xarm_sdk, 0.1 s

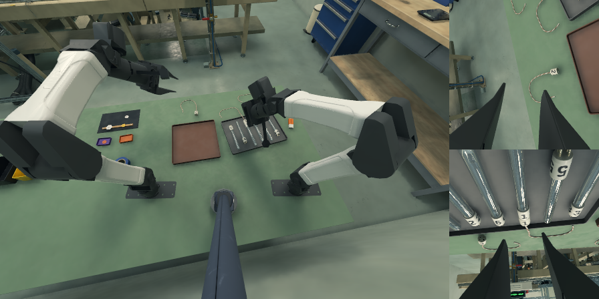R 336 -136 82, 56 18 -81, -37 93 -5, 40. L 379 177 259, 53 -49 -69, -66 28 -70, 42. Camera -95 -1 627, 48 -1 -88, -2 -100 0
right.set_servo_cartesian([336.2, -136.2, 81.8, -176.6, 36.1, -156.4])
right.set_gripper_position(453)
left.set_servo_cartesian([378.6, 176.6, 259.0, -134.8, -10.4, -123.0])
left.set_gripper_position(476)

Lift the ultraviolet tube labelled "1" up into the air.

right.set_servo_cartesian([341.3, -132.5, 72.7, -176.0, 36.5, -158.5])
right.set_gripper_position(457)
left.set_servo_cartesian([388.7, 154.1, 274.8, -132.7, -4.9, -129.8])
